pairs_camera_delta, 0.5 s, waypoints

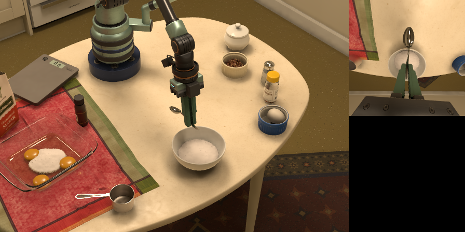R 43 13 1554, 9 82 56, 85 -35 38, 6. Camera 1190, -1 -74 -68

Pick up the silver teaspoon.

position x=-57 y=-44 z=+88 rotation rx=+8.3 ry=-3.3 rz=+3.5 grip=-6
